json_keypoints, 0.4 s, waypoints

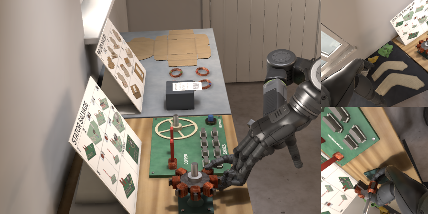R 610 -101 80, 97 23 0, 0 0 -100, 30, tips 15 24 124, 23 69 125, 6 69 125, -10 40 58, -21 40 53. L 527 283 359, -1 0 -100, -100 0 1, 96, tips 15 12 123, 21 -106 124, 4 -106 125, -13 -107 122, -28 -104 102. Base. Camera 723 1145 939, 1 -89 -45, -100 1 -5
{"right": {"points": [493.7, -128.7, 80.0, 610.4, -100.7, 104.7, 610.3, -100.8, 55.0], "thumb": [14.9, 24.3, 123.9], "index": [23.3, 69.0, 124.7], "middle": [6.0, 68.9, 124.7], "ring": [-9.6, 40.2, 58.4], "little": [-21.2, 39.8, 52.9]}, "left": {"points": [527.9, 283.0, 479.4, 469.2, 282.9, 359.7, 585.2, 283.0, 359.1], "thumb": [15.1, 12.0, 123.1], "index": [21.1, -105.7, 124.2], "middle": [4.0, -106.2, 125.3], "ring": [-12.5, -106.9, 121.5], "little": [-28.1, -104.4, 102.2]}, "base": [0.0, 0.0, 0.000]}

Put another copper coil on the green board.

{"right": {"points": [532.7, -188.4, 79.0, 627.9, -115.3, 96.2, 627.8, -115.3, 61.4], "thumb": [16.3, 43.6, 118.8], "index": [22.4, 61.1, 122.8], "middle": [6.3, 61.0, 121.7], "ring": [-10.5, 41.7, 56.8], "little": [-21.1, 40.3, 51.8]}, "left": {"points": [527.8, 282.5, 480.2, 469.2, 282.4, 360.5, 585.2, 282.5, 359.9]}, "base": [0.0, -0.1, 0.000]}
